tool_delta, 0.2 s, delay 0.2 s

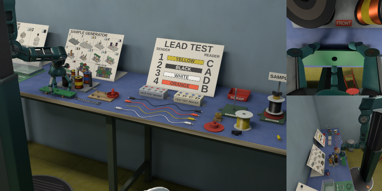R -483 768 1905, 0 100 0, 56 0 -83, 88, tips 0 -53 153, 45 26 153, -45 26 152. Base. Camera 791, 0 39 92, 100 0 0

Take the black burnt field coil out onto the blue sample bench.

R504496458500500514483t500510497i491495497m509495497 B500500500
